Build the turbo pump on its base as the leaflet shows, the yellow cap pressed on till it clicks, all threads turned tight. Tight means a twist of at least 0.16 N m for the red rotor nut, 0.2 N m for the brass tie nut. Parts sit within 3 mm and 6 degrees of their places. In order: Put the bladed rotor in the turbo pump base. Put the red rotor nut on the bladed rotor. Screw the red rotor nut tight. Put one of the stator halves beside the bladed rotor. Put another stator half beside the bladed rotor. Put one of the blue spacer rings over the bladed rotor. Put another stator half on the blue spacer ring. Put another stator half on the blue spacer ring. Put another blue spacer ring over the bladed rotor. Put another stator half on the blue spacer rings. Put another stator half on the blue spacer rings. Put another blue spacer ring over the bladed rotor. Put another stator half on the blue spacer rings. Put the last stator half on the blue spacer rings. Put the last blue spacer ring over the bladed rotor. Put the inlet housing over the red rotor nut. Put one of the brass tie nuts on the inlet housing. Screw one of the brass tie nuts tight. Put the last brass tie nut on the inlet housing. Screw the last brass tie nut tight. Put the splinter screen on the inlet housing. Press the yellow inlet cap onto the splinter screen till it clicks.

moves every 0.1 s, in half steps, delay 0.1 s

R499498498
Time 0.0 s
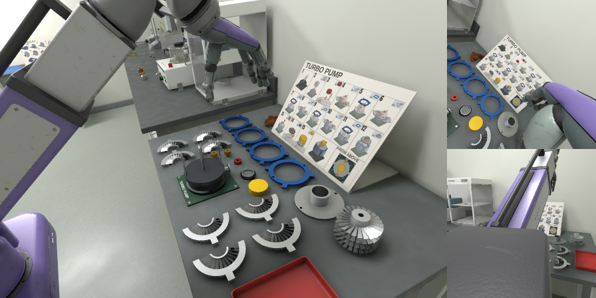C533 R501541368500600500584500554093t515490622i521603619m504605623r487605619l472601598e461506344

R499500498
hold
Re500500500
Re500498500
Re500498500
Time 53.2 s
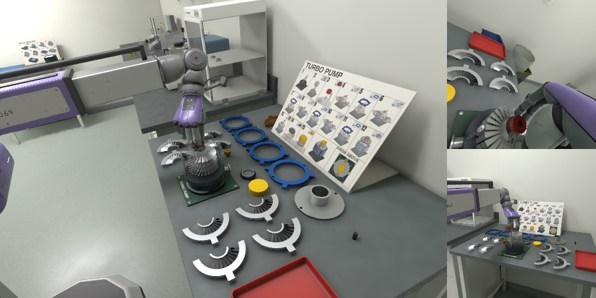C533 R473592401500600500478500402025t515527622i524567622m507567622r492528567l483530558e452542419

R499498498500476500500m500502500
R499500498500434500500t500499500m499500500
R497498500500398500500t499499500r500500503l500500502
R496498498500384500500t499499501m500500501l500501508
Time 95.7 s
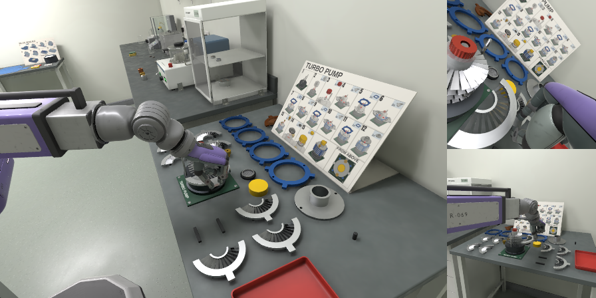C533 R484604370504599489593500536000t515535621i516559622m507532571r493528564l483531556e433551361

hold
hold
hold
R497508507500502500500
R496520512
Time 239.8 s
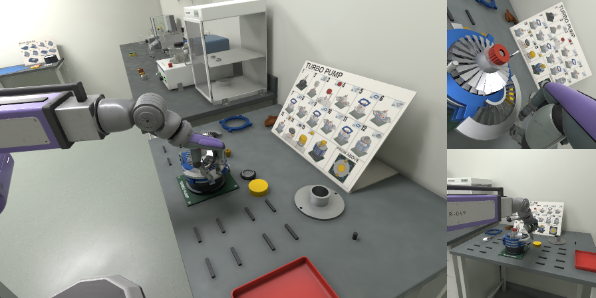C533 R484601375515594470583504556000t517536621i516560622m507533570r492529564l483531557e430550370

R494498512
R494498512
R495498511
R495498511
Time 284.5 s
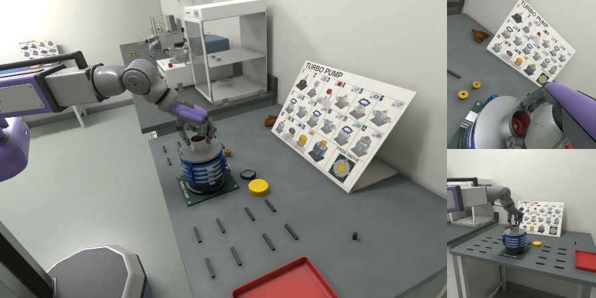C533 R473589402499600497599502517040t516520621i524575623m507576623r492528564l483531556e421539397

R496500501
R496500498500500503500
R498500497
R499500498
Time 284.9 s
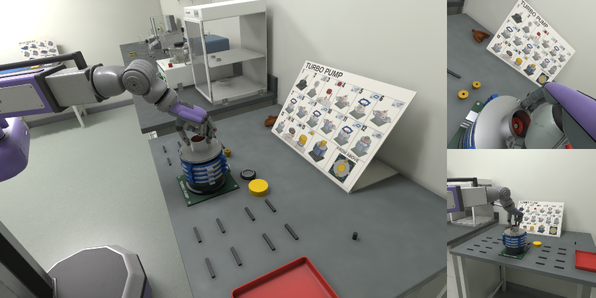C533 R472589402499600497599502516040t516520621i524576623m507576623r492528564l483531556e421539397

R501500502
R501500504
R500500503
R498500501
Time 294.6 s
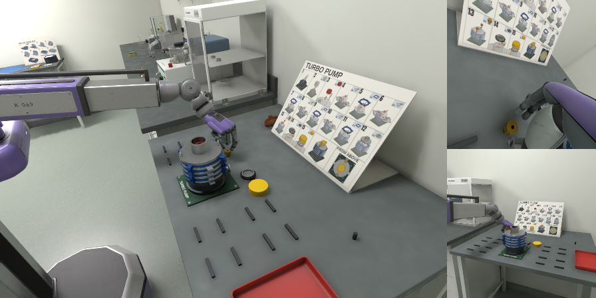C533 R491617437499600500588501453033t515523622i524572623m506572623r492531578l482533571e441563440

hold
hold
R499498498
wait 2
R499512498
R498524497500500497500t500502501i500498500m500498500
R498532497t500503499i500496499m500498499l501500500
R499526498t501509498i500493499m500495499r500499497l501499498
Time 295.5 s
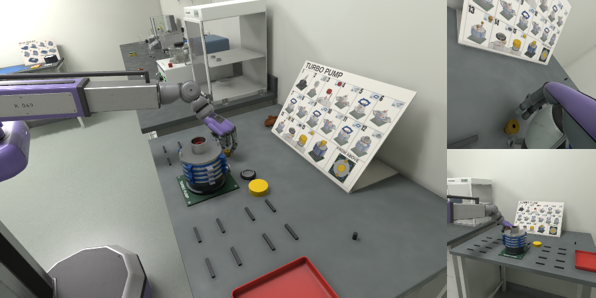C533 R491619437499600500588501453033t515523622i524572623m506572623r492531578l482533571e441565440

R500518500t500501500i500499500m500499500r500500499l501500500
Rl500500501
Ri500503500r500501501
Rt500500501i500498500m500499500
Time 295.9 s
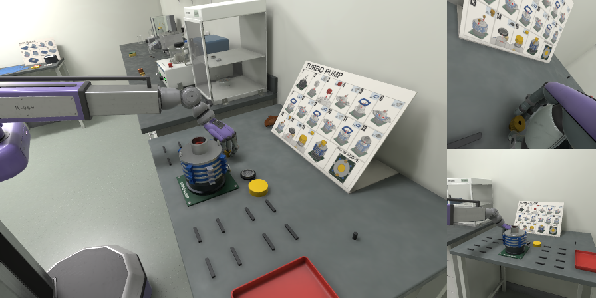C533 R491624436500600500588500453026t515527622i524568623m506569623r492531577l482532570e441569440

Rt500504500i500494500m500495500
Rt500506500i500495500
Rt500506500i500495500m500495500
Rt501508498i499495499m500497499r500499499l501500499
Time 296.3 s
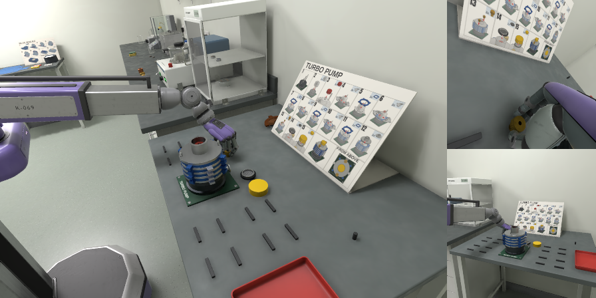C533 R491623437500600500588500453020t515529622i524565623m506565623r492532578l482532571e441569440

Rt503522491i498488497m500491496r500499496l501500497
Rt504531484i497483495m499486493l502499496
Rt503527487m499487494r500499496l502499496
Ri497482495m500486494r500499496l502500496
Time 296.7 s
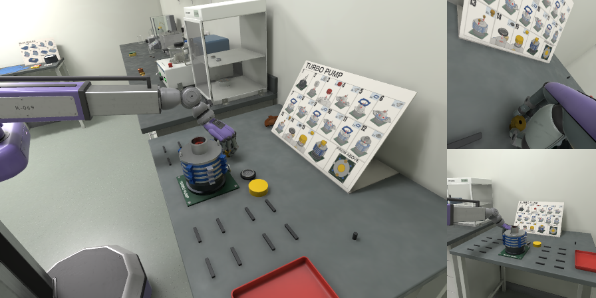C533 R491624437500600500588500453016t516533621i524564623m506563622r492531576l482532568e441569440

Rt503526488r500499496l501499496
Rt503525489i498482495m500487495r500499496l501499496
Rt502523490i499485496m499489495r500499496l501499496
R497484500t501518493i499489497m499492497r500499496l501500496
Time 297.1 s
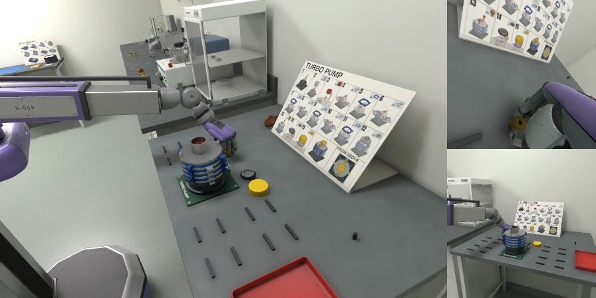C533 R491624437500600500588500453016t515532622i524563623m506563622r492529571l483530562e441569440

R497458500t501514495i498491498m500494498r500499496
R499434498t501512496i498492498m500495498r500499496l500500498
R499424498t502512496r500500496l500501498
R498420497m500494498
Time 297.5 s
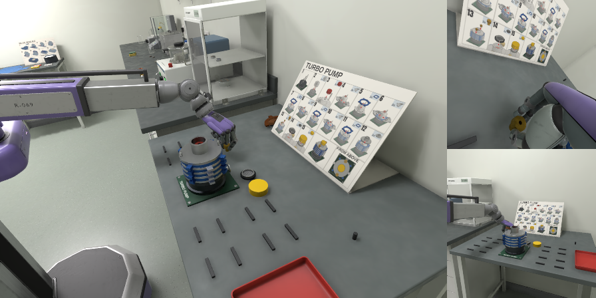C533 R491615437500600501588500453017t514531622i524563623m506564623r492528567l483530558e440563440

R497420495t502516495i498490498m500493497r500500497
R497420485500498500500t503522492i498487497m500490496r499500497
R496416473t503523490i497486496m499489495
R491420452500496500500t503522491i498488497m499490496
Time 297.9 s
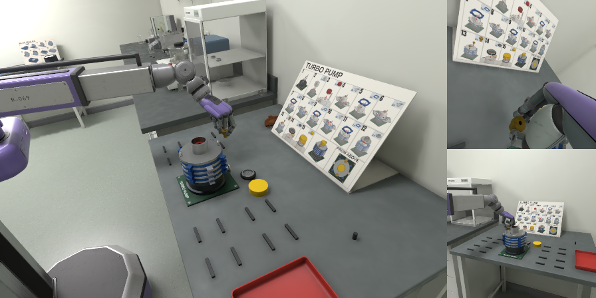C533 R491600435500600500589500454016t515531622i524562623m506563622r492528564l483531556e440550439

R488430430500496500500t503519493i498490497m500492497
R485444408500494500500t503517493
R483456395500494500500t503516494m500493497
R484472401500494500500t503517494m499492497
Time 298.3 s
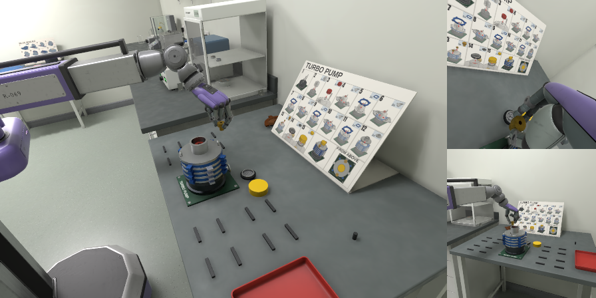C533 R489587421500600501590500457016t515532622i524563623m506563622r492528564l483531556e437539428

R486494422500494500500t503522491i497487497m499490496
R490504448t503526489i497485496m500488495
hold
R497500492t503524490m500489496
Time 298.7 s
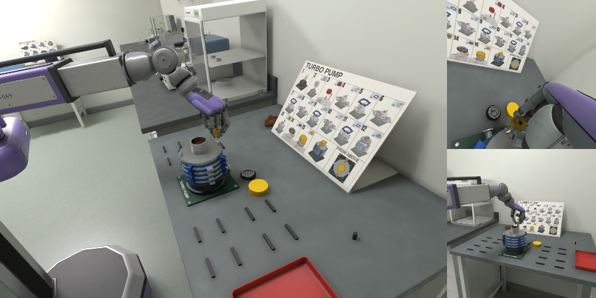C533 R486585407500600501592501460016t515532622i524563623m506563622r492528564l483531556e434537413

R498500501498500501500t503521491i498487496m499491496
Rt503519493i498489497m499492497
Rt502517494i498490498m500493497
R499498498
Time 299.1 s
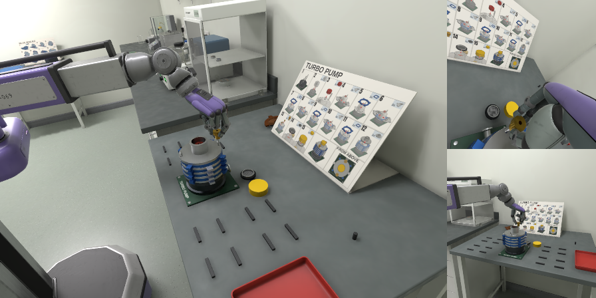C533 R486586407499600500592501460016t515532622i524563623m506563622r492528564l483531556e435537413

Ri498488497
R497498500500500497500t502516494i498490497
R496500501499498496500t502515495i498491498m500494498
R496502501499498496500t502514495
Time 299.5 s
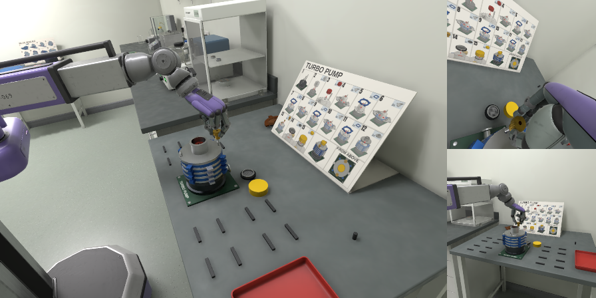C533 R486586406500600500592500460017t515531622i524563623m506563622r492528564l483531556e434537413

R498506501t502518493i498489497m499493497
R498510501t502517494
R497510500t502516494i498490497
R497510500t503520492i498488497m500492497
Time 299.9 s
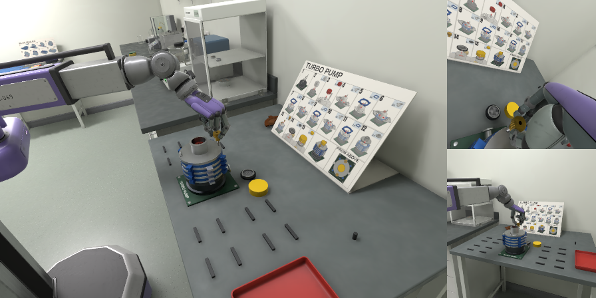C533 R486588407502600500592499461017t515531622i524563623m506563622r492528564l483531556e433539413

R499510498t503524490i498486496m500490496
R500510500t503526489i498484496m500489495
R500510500
R497508500t503525489
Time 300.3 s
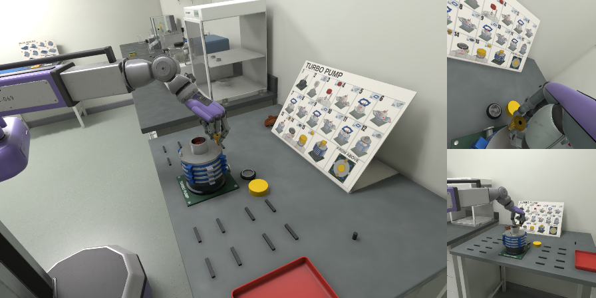C533 R486590407502600500592499461016t515532622i524563623m506563622r492528564l483531556e433541413

R497504500t503523490i497487496m500490496
Rt503519493i498490497m500493497
R497498500t502515495i498491498m500494498
Ri498492498m500495498
Rt502515495
Rm500494498
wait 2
R499498498t502510497i499494499m500496499r500500499
R500496497500508503500t501503499i500498499m500499499
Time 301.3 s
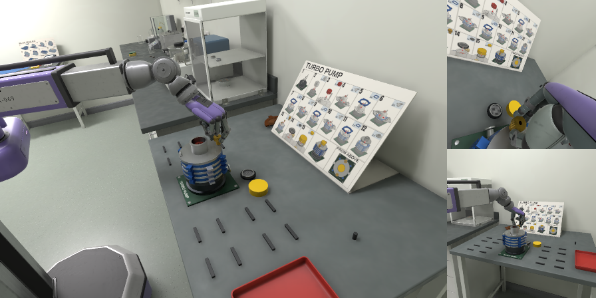C533 R486591407502600500592498461017t515531622i524563623m506563623r492528564l483531556e433542413

R500498500500540503500t500501500i500499500m500499500r499500500l499500500
R500498500500576503500t500501500i500499500r499500500l499500500
R499498498500600500500m500499500r500500499l501500500
R499498498500608500500r501500500l501500500
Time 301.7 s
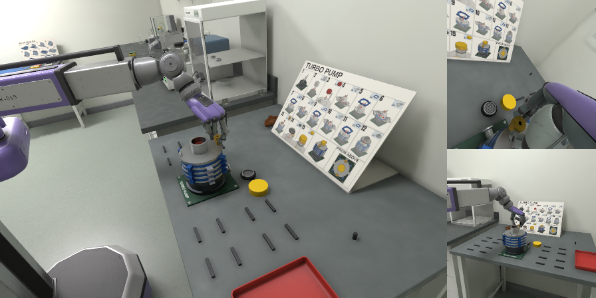C533 R486591407500600500575500433019t514529622i524563623m506564623r491528564l482531556e436541418

R500498500498608501500
R500498500498606501500t501501499i499501500m500501499
R500498500498606501500t501497499i499505500m500506499
R499498498498600501500t502496499i499509500m500507499r499501505l500500506
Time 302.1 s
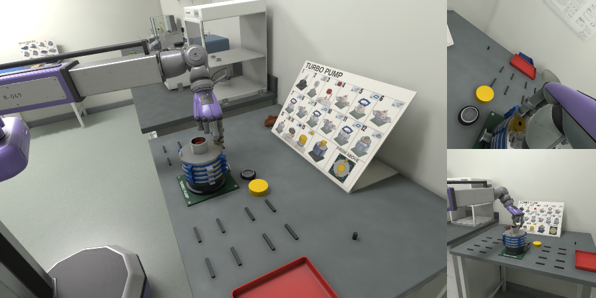C533 R486591407501600500521500402020t514529622i524564623m506564623r492528564l483531556e452541429

R499498498500568503500i500506499m500505500l500499507
Rt500499500i500501499m500501501l500500506
Rm500499501r500502507l500501508
Rr500502507
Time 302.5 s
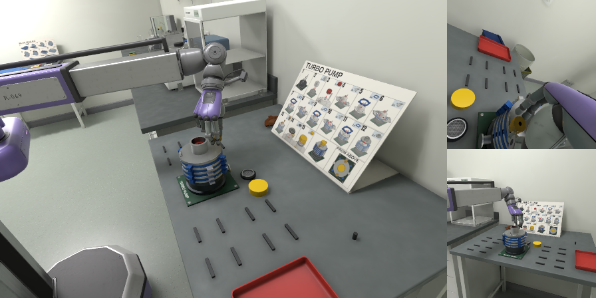C533 R486591407500600500473500404030t515525622i523570623m506570623r491529570l482531562e465541431

Rm500499500r500501506
R500498500500476500500r500501503
R500498500500432500500l500501502
R497498500500396500500l500501503
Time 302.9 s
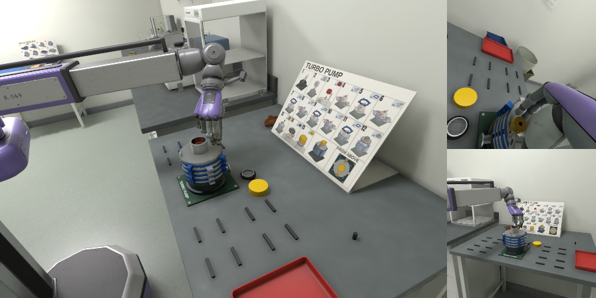C533 R487591407500600500483500401029t515526622i523569623m506569623r492531578l482532568e464541431

R494498499499380498500
R496498498500378497500
R497498500500378497500
R497496500500378497500t500503500i500499500m500496500
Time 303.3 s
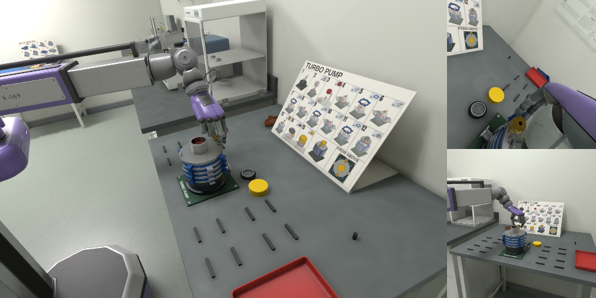C533 R486591407499600500550500413029t515526622i523569623m506569623r492532578l482532570e445541426

R497496500500378497500t500504500i500497500m500495500
R499496498502402496500t500504500m500495500
R500496497502446496500t500504500i500497500m500496500
R499496498502506499500t500499500i500497500m500501500
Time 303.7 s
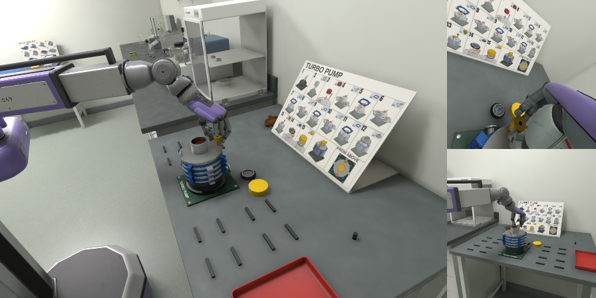C533 R486591407500600499597500477022t515529622i523567623m506565623r492532578l482532570e434541411

R498498501502566499500m500501500
R498500501500604500500i500497500
R500498500500618500500t501516495i499494499m500490497r500499498l500500499
R500498500497622500500t504532486i498486496m499482492r500499496l501499496
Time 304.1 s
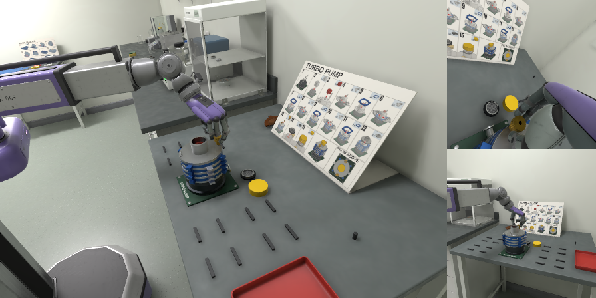C533 R486591407500600501578501438022t515528622i524565623m506565623r492532578l482532570e436541417

R500498500497622500500t506542476i497479492m498476488
R500498500498624501500t504522491i499490497m499489495r500500499l501500499
R502496499498624501500t501498500i500501500m500502500r500501503l500501502
R502496499498600501500i500502500m499503500r500501503
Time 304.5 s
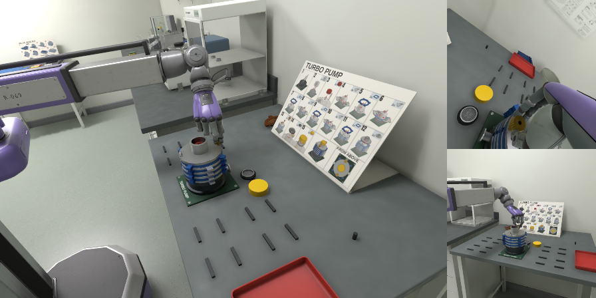C533 R486591407501600501508501400016t513531621i524563622m507562622r492531576l483532567e452541429

R502496499498554501500t502498500i499502500l499501502
R499498498500494503500t501498500i500502500m500501500
R499498498501434502500i500502500m500501500l500500501
R497498500500396500500t500498500i500503500m500502500
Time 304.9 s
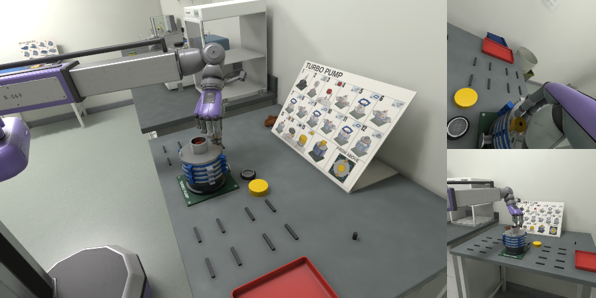C533 R487591407500600500478500402022t515528621i524565622m507566623r492532578l482533569e464541431

R494498499500382500500t500499500
R496498498499380498500m500503500
R497498500500378497500l500500501
R497496500500378497500t500502501i500500501m500496501
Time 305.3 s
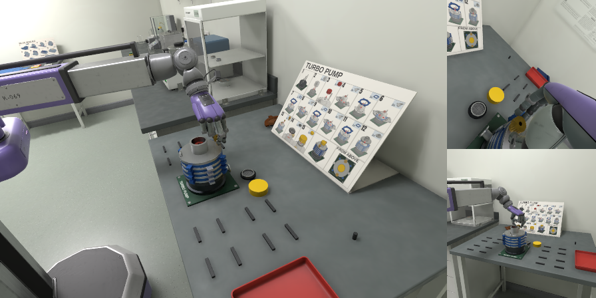C533 R486591407499600500558500419026t515527621i524568622m507568623r492532578l482532570e445541426

R497496500502378499500t500504501i500499501m500495500
R499496498502402496500i500497500m500495500
R500496497502446496500t500504500i500494500m500499500
R499498498500506497500t502515495i499491498m499491497r500499498l501500499
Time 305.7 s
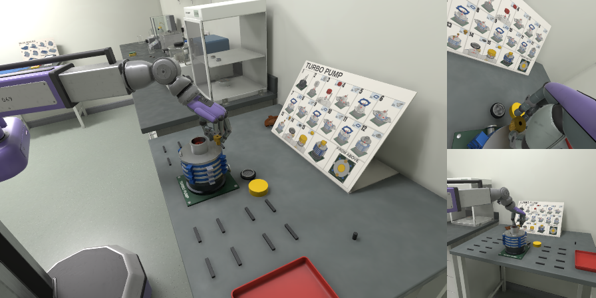C533 R486591407500600499597500477021t515529622i524566623m507565623r492532578l482532570e434541411

R500500500502564499500t504529486i498485496m499484493r500499496l501499496
R498500501502604499500t505534482i497483494m499483491l502499496
R500498500500620500500t504529486i498485495m499485493r500499496l502499496
R500498500498624501500t504527488i498486496m499486494r500499496l502499496
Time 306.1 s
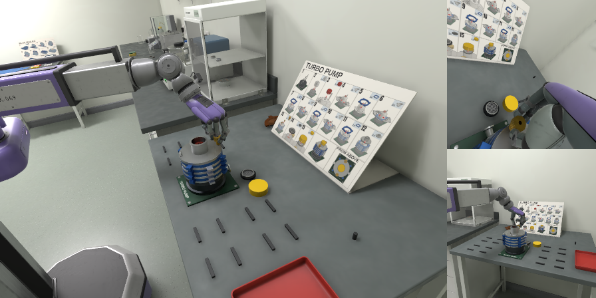C533 R486591407500600501578500438016t515532621i523563623m507562622r492531575l483531567e436541417

R502498499498624501500t503525488i498487496m499487494r500499496l501499496
R502498499498622501500t501513495i499494498m500494497r500500499l500500499
R502498499498620501500t500501500i499500500m501500500r500501502l500500502
R500496500498598501500t501500500i500501500m500501500
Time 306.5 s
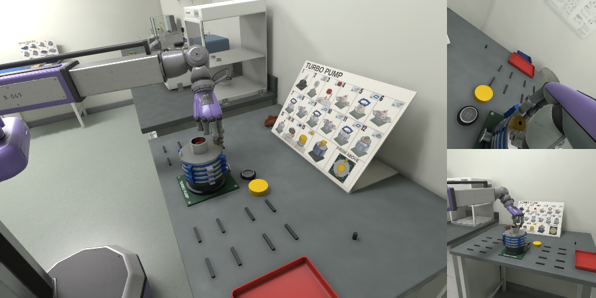C533 R486591407500600501507500400017t514531622i524563622m506563622r492530572l484530563e452541429

R499496498498554501500t501500500i500501500l500501502
R499498498i500501500m500500499
Rt501500499i500501500m500500499
Rt501497499i500504500m500503500l500500501
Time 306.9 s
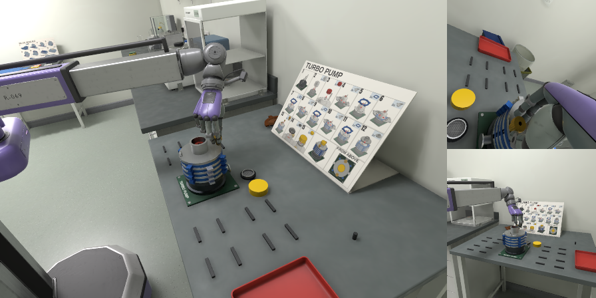C533 R486591407500600500474500404021t514529622i524565623m507565622r492531575l483531565e465541431

R499498498500492500500m500503500
R499498498500454500500t501498500i500502500
R497498500500412500500t500499500r500500501l500501502
R496498501500386500500r499500502
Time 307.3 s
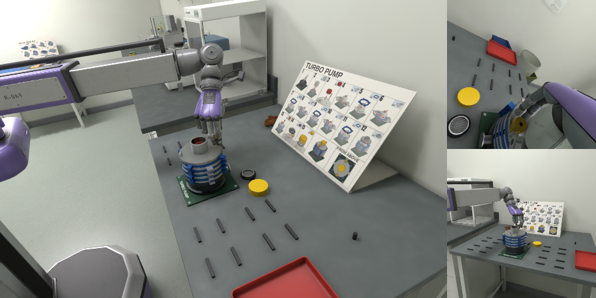C533 R487591407500600500484500401027t515526621i524568623m507568622r492531575l483531566e462541431

R496498501500378500500m500501500l499501503
R497498500502376499500t500500501r499500502
R497496500502378499500i500501501m500500501r500500501l500501503
R496496498500380497500t500504501i500498501m500496501
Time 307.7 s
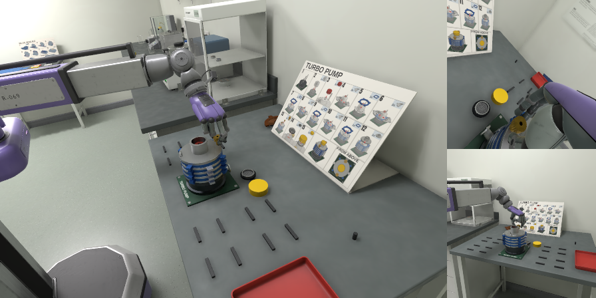C533 R486591407498600500559501419028t515526621i524568623m507569622r491531577l482532568e443541424

R499496498502386496500t500505500i500496500
R498496497502422496500t500505500i500494500m500495500l500500501
R499496498500474497500t500505498i499494499m500497499
R497498500502538499500t502519493i498489498m499491496r500499496l500499498
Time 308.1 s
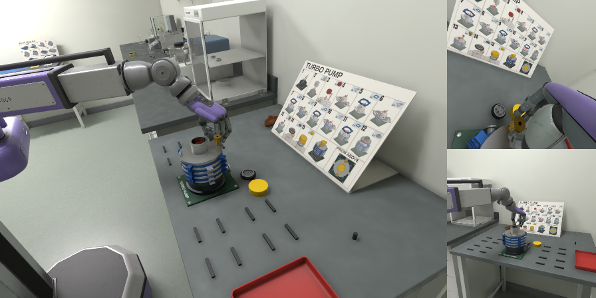C533 R486591407499600499598500479021t515529622i524565623m507565623r491531578l482532570e433541409

R498500501500588500500t504530486i497483495m499485493l501499496
R500498500500614500500t505531486i498482495m499485493r500499496l502499496
R500498500500620500500t505529487i498481495r500499496l502500496
R500498500500624500500t505528487i497483495m499488495r500499496l501500496
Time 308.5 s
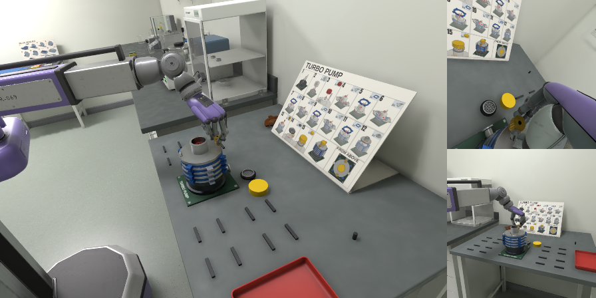C533 R486591407499600501571501430016t513532621i524563623m506562622r491530575l483531566e437541419

R500498500498622501500t505521492i497488497m500492497l501500498
R500498500497622502500t502508498i499497499m500498499r500500501l500500501
R500498500497616502500t501500500i501501500m501501500r500501503
R500498500498576501500i500502500m500501500l500500502
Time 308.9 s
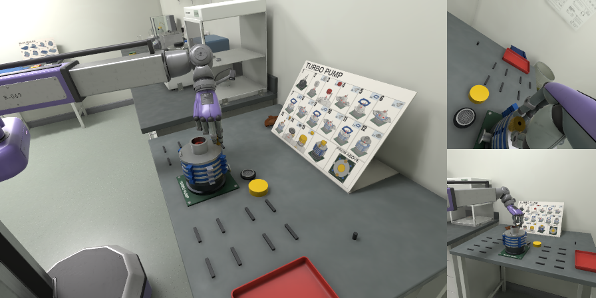C533 R486591407500600501498501400017t512530622i525562623m506562622r492530573l483531564e455541430

R499498498500526503500t502500499i500502500m500501499l500500502
R499498498501462502500t501500499i500502500m500500499
R499498498500414500500t501498500i500503500m500502500
R497498500500388500500t501497500i500504500m500504500
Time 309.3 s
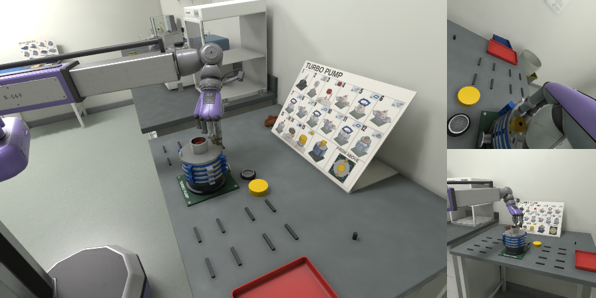C533 R486591407499600500492500400021t513528621i525565623m506564622r492531575l483531566e462541431

R497498500500378500500t500497500
R497498500502376499500t501498500i500503500m500502500l500500502
R497496500500376497500t502502500i499497500m500500501r500501503l499501505
R497496500500378497500t502505500i499494499m500498501
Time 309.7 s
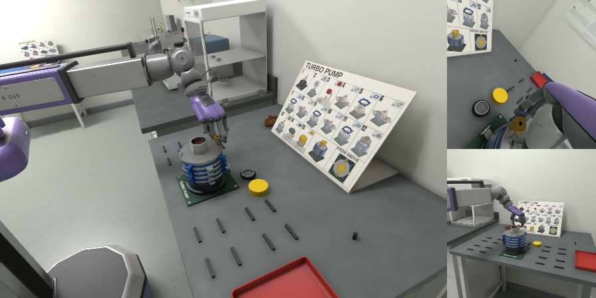C533 R486591407498600500567501425028t514526622i525569623m506568622r492531576l483531567e443541424

R497496500500386497500i499494500m500497501
R499496498502426496500t500504500m500496500
R498496497502474496500t500499500i499500500m501500500
R499500498502538499500t501516495i499492498m500493497r500499497l501500499
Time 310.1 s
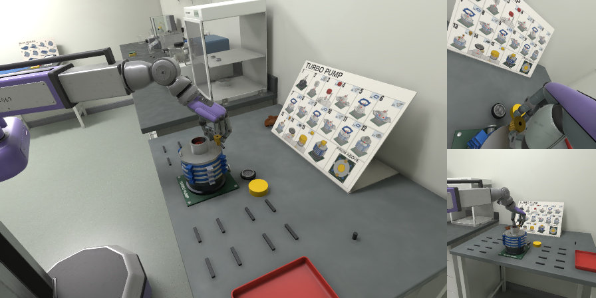C533 R486591407499600499598501479020t515529622i524564623m506565623r492532579l482532570e434541410

R498500501502586499500t503528488i498485496m499487494r500499496l501499496
R500500500500614500500t503523490i498487496m499489495r500499496l502499496
R500498500500622500500t504524489i497486496m499489495r500499496l502499496
R502498499498624501500t505526488i497485495m500488495r500499496l502500496
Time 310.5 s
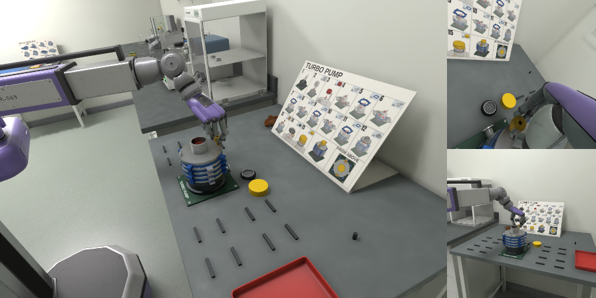C533 R486591407499600501572501431016t514532621i524563623m506563622r492531575l483531566e437541419

R499498498498624501500t503522491i498488496m500490496r500499497l501500498
R499498498498622501500t501508498i500496499m500497499r500500501l500500501
R499498498498614501500t499500500i500501500m500501500
R500498497497578502500t500499500i500501500m500501500r500501502l499500502
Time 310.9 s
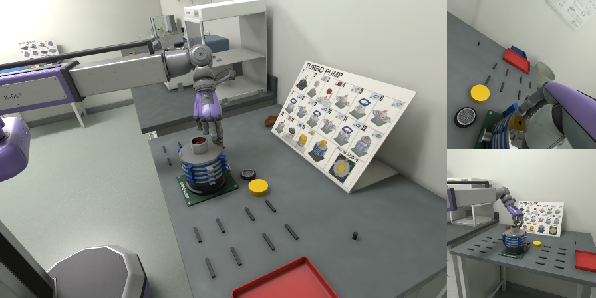C533 R486591407501600501498501400017t514531621i524564623m506563622r492530574l483530564e455541430

Ri500501500m500501500l500500502
R499498498500508503500t501500499i500501500m500501500
Rt501499499i500502500m500502500
Ri500502500
